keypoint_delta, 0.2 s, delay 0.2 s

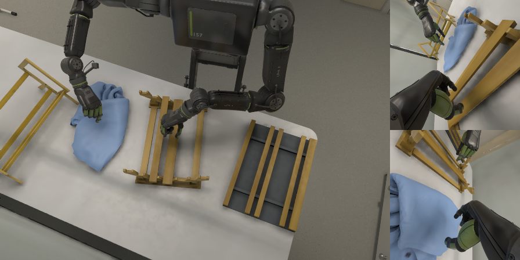R -446 1158 644, -27 90 -34, 79 0 -62, 34, tips 15 13 125, 15 80 125, 6 43 75, -10 40 67, -21 39 60. L -112 1170 559, -8 90 -43, 99 4 -11, 20, tips 15 -23 124, 15 -71 125, 6 -43 74, -10 -40 66, -21 -39 60. Base. Camera 2009, -1 90 44, 100 1 0

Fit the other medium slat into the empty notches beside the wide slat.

R501500500502499497495500502t500500500i500500500m500500500r500500499l500500499 L595486466490499501500500504t500500500i500500500m500500500r500500500l500500500 B500500500
